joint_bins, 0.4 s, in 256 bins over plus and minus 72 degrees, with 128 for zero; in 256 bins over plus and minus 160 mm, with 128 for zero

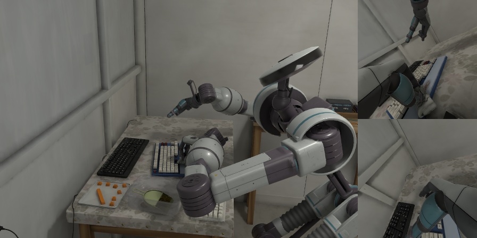R joints 4 62 46 140 36 -93 143, 554 -574 198, 82 7 -57, -14 -94 -31, 83, tips 21 -14 152, 22 125 154, 8 55 93. L joints 109 10 -94 125 19 -68 71, 498 -319 61, 22 -30 -93, -56 74 -37, 5, tips 23 -40 154, 26 -68 156, 5 -63 155. Torso joints 290. Base. Camera 750 1325 873, -12 -93 -34, -99 12 1

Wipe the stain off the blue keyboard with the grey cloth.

128 128 128 128 128 128 128 178 128 128 128 128 128 128 128 128 128 128 127 128 127 128 127 128 0 128 128 128 128 128 128 128 128 128 128 128 128 128
